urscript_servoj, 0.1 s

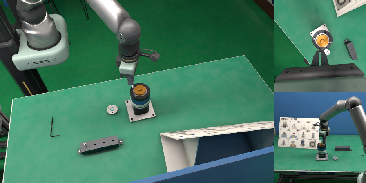R joints 52 31 3 96 -2 53 -24, 385 -412 173, 0 0 -100, -42 -91 0, 7. Torso joints 521. Camera 291 -962 827, 13 60 -79, 97 -23 -2
servoj([0.9087, 0.5331, 0.0480, 1.6744, -0.0326, 0.9325, -0.4174])
rq_move(239)
set_torso([0.521])

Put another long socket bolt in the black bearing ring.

servoj([0.9079, 0.5410, 0.0470, 1.6805, -0.0327, 0.9184, -0.4171])
rq_move(255)
